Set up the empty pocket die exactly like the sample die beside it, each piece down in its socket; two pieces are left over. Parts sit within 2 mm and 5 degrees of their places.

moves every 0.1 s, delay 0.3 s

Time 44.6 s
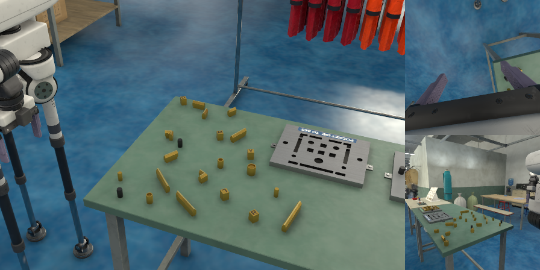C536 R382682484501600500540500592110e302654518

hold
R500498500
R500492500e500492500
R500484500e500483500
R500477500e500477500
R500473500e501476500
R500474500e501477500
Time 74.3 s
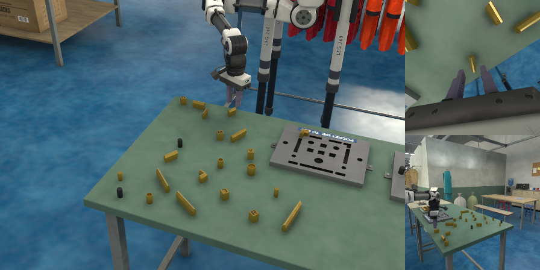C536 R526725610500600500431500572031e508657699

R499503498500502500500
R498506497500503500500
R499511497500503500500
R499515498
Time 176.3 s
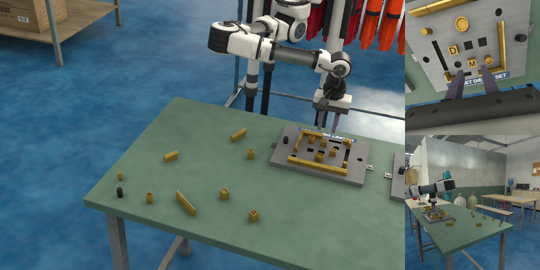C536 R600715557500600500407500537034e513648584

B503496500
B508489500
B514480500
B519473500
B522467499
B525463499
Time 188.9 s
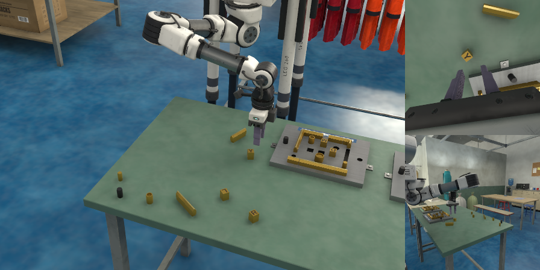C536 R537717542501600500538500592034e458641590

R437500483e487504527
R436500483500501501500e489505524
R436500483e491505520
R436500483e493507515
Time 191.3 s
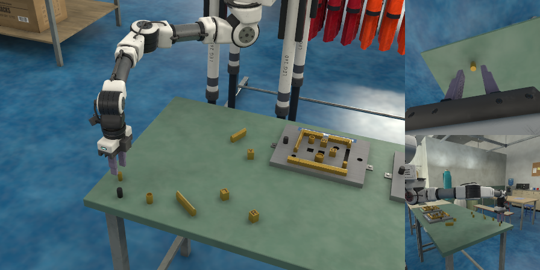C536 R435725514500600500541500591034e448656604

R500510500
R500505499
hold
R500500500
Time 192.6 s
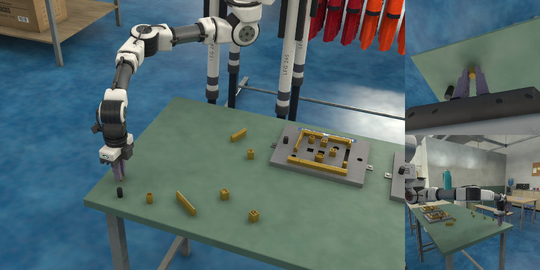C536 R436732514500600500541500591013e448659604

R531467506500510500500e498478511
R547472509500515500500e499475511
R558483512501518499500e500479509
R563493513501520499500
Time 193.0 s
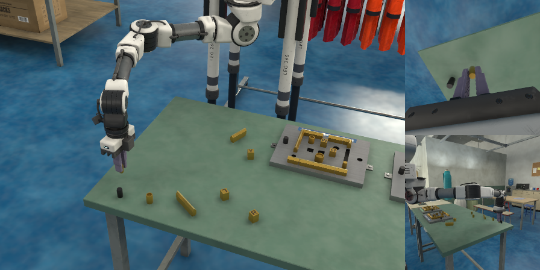C536 R440720515499600500545501589013e447652607

R565499512500521499500
R566501512500521499500e503491496
R565500513500521499500e505489492
R565500513501521499500e507489487
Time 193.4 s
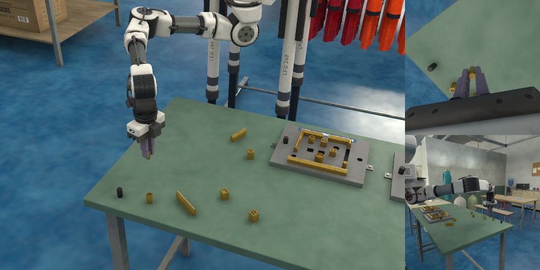C536 R465714521499600500567501574013e447645610

R565501512501521499500e509491482
R565501512500520500500e511491479
R565500512500520500500e514491475
R565499512500521499500e517491472
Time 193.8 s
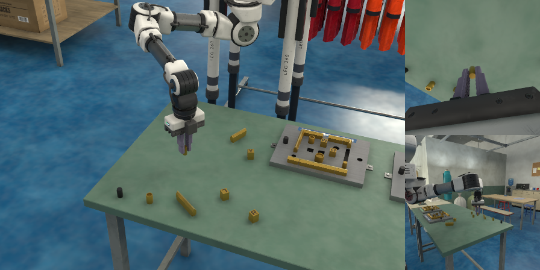C536 R492714526500600500587500550013e450640604

R565500512500521499500e520491469
R564500512500521500500e524492466
R564500512500521500500e528493464
R564500512500521499500e533493463
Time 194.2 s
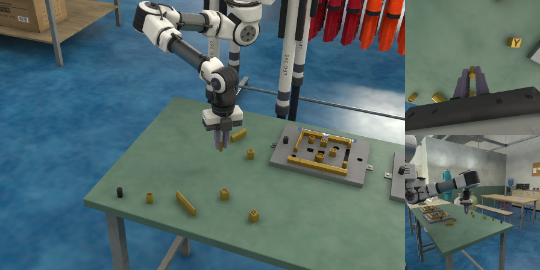C536 R520714532500600500598500522013e458636593

R564501512500520499500
R563503512500520500500e535511461
R557508511500519500500e533517464
R548513509500516499500
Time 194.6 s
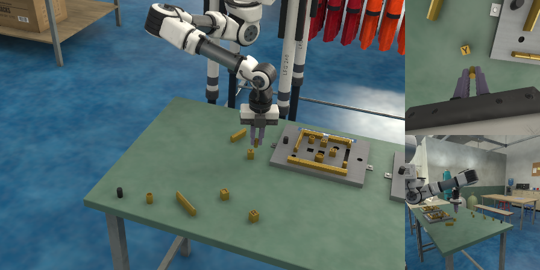C536 R547714537500600500600500491013e472633577

R533519506500511499500
R518523503500506500500
R507519501
R502513500
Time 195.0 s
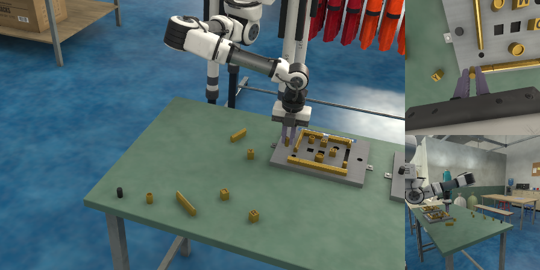C536 R570719542500600500594500467013e485639564

R500506500
hold
hold
hold
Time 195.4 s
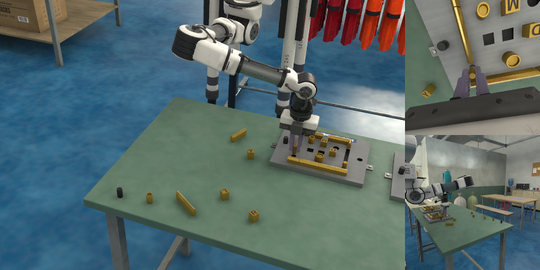C536 R573726543500600501593500463013e487643562

R500500499
R500501499499500500500
R500503499
R500504500
R500505500
R500505500
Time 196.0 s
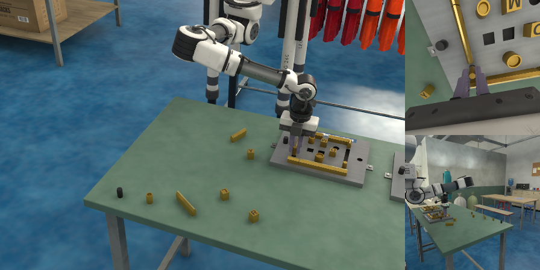C536 R573726542500600500593500463013e487643562

R500505500
R500504500e500498500
R500503500
hold
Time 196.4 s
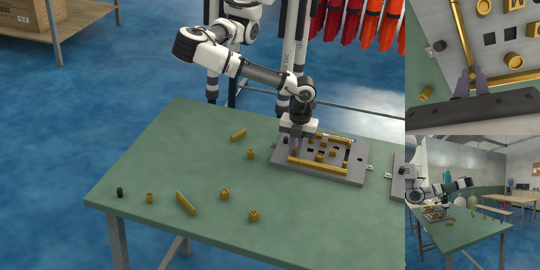C536 R573728542500600500593500463013e488644561

R500500500
hold
R500500500500500500510
R500500500500500500507
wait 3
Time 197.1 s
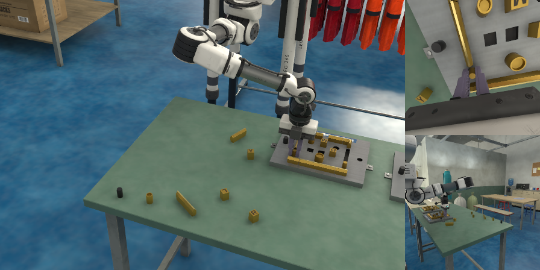C536 R573729542500600500593500464013e488644561

hold
hold
hold
R500493500
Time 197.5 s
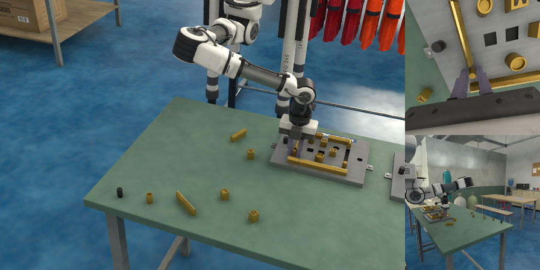C536 R573729542500600500593500464020e488644561

R499485500500500500520
R491478500500497500500
R480474501500493500500
R463479503500488500500e469487526
R450487504501483500500e458492535
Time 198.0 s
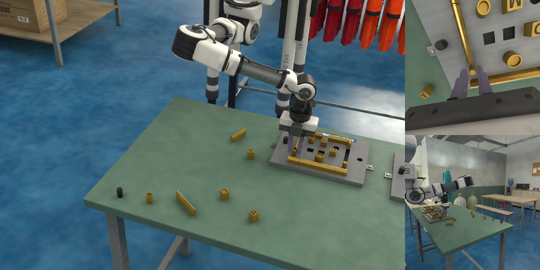C536 R572724542500600500594500465022e486641563

R445496504501481500500e458498538
R448503504501482500500e462504537
R458510503500485500500e472506530
R469514502500489501500
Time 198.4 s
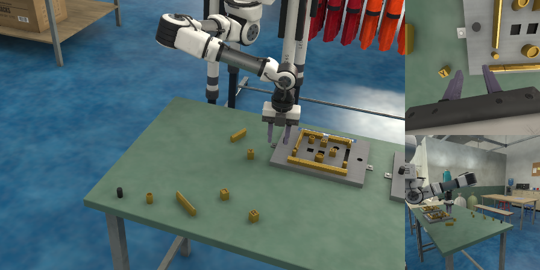C536 R553717543501600500599499487040e470638576

R482515502500494501500
R492513501500497500500
R497508500500499500500
hold
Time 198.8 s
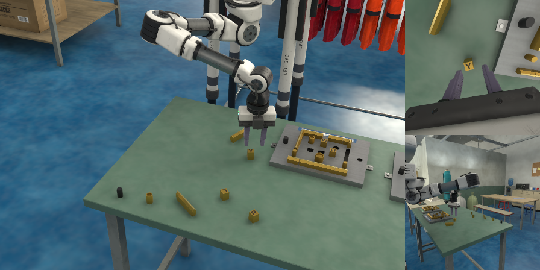C536 R539723544500600500600500504040e461641586

hold
hold
R501506500
R501513500500501500500
R501517500
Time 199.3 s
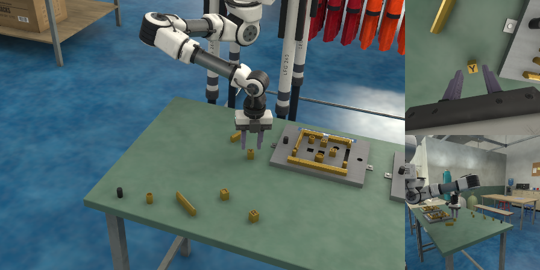C536 R538725544500600500600500505040e460642586

R500516500500501500460
R500510500
hold
R500501500
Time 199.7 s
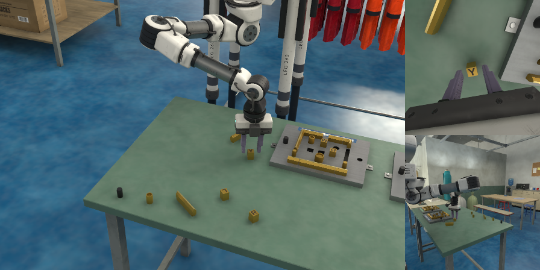C536 R538730544500600500600500504040e461646585

hold
hold
hold
hold
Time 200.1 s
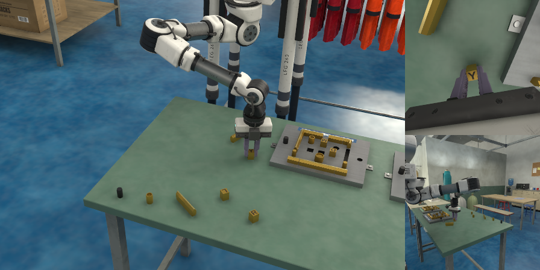C536 R538732544500600500600500503019e461646584

R500493500e501491501
R501485500500499500500e501488502
R505475501500493500500
R510470502500485500500
R516472502500474501500
R521478502500466501500e512491488
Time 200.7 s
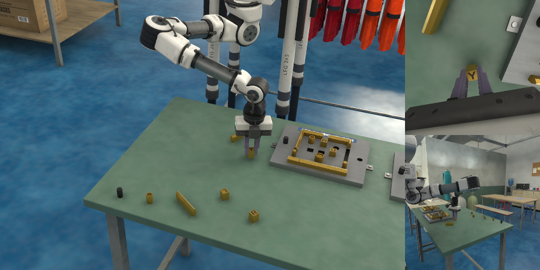C536 R539728544500600500600500505019e461643585

R524485502501462500500e515496484
R525490502501461500500e514501483
R525494502500461500500e515505482
R525496503500462500500e514505483
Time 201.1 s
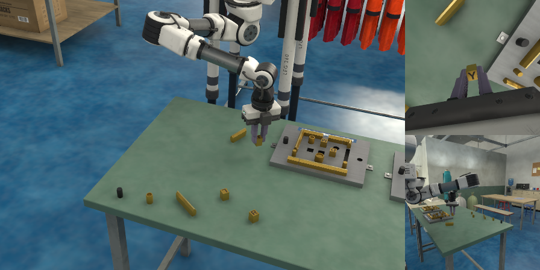C536 R546717545500600499590501545019e465639581

R525498503500462499500e516506483
R525499503500461500500e516505483
R524499503500461500500e518505483
R525500502500461500500e519506483
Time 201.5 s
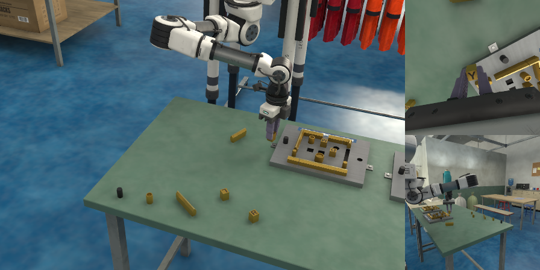C536 R557714547500600500551500586019e472641573

R525500502500461500500e518506484
R525500503500461500500e521506484
R524501503500462500500e521506485
R524502503500462499500e521508486
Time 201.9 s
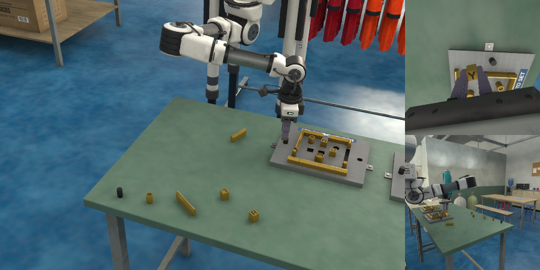C536 R567714548500600500495500600019e480644566

R524504503500461499500e521507487
R524505503500461500500e522507487
R523507502500465500500e521508488
R520509502500470499500e519510490
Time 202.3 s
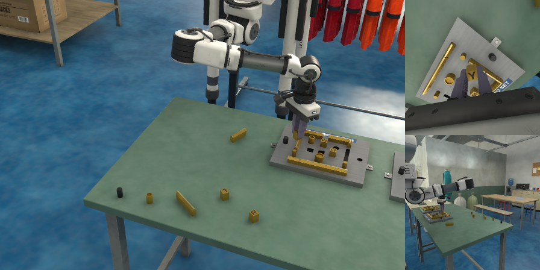C536 R578715549500600500442500581019e489646560

R514516502500478499500e512510493
R508521501499487500500
R503519500500494500500
R501512500
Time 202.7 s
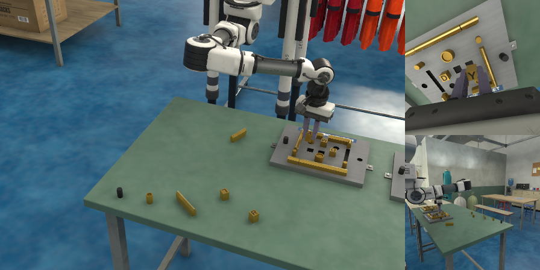C536 R587719551500600500410500544019e497650556

R500505500
hold
hold
R499501500
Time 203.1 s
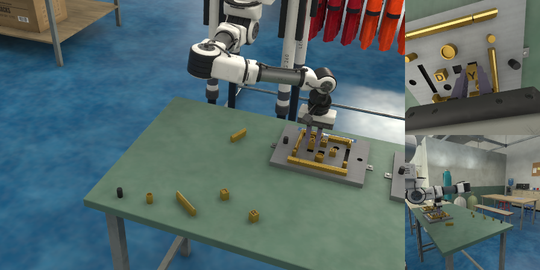C536 R588726551500600500407500536019e498654555

hold
R499502500
R499504500
R500505500
R500505500
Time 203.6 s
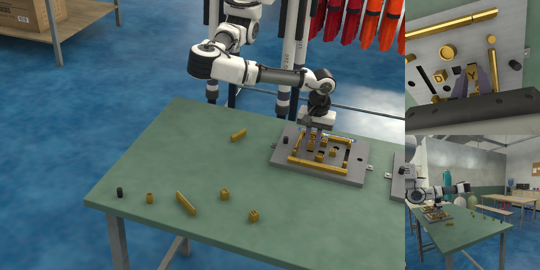C536 R588726551500600500407500537019e498654555

R500504500
R500504500
R500503500
hold
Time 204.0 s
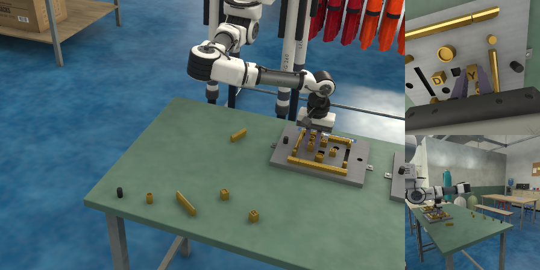C536 R588728551500600500407500537019e498655555

hold
R500501500500500500510
R500501500500500500507
hold
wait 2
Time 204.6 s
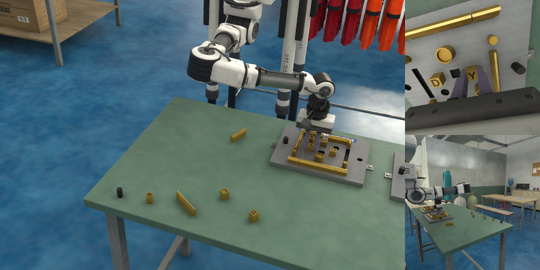C536 R588729551500600499407500537019e498656555

hold
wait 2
R500492500
R498483499500500500514
R489477494500501500500e490486506
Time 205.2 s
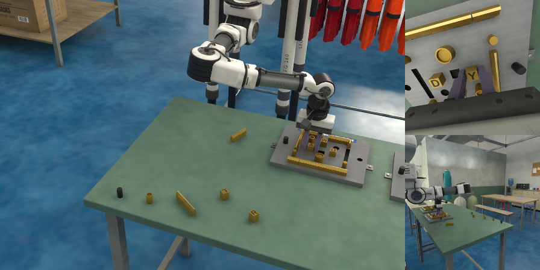C536 R588730551500600500407500537026e498656555

R477475489500503500500e478484512
R461480482500505500500e466488519
R447488476500507500500e457494526
R441495473501508500500e455497530
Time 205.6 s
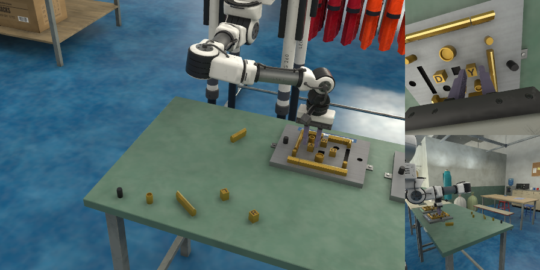C536 R585722549500600499407500538036e493651557

R440498472500508500500e459499531
R440500472500507500500e465500530
R440500473500507500500e470500529
R440500473500508501500
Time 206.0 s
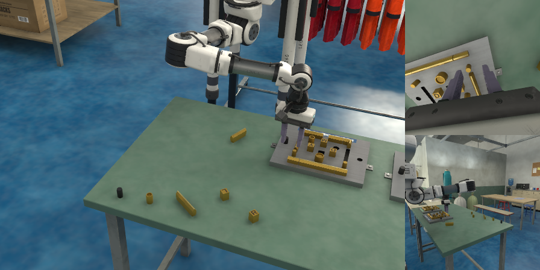C536 R563717538501600500412501547040e474649569

R440500472500508501500
R440500472500508500500e482502522
R440500472500508500500e486501518
R440500473500507501500e489501515
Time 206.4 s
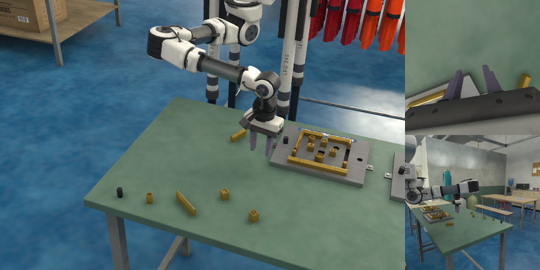C536 R537717526500600500418500557040e463650581

R440501473500507501500e492503511
R440500472499508500500e494504508
R440499471499508500500e497503504
R440500472499508501500e500505499
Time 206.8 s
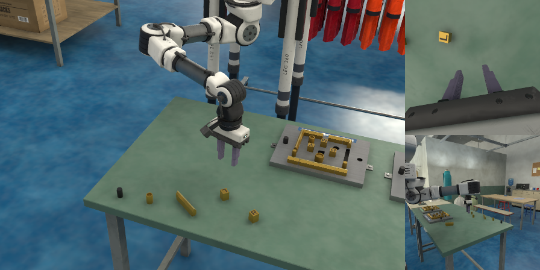C536 R511717514500600500424500565040e457651588

R441500472500508501500e504505493
R443502473500507501500e506506491
R448504475499506501500e508506488
R458509479499505501500e509509487
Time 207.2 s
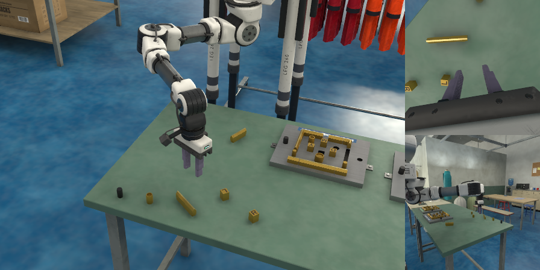C536 R486718502501600500433500574040e457653588

R468512483499504501500e509510487
R481514489499503501500e507507489
R491513494
R498508498
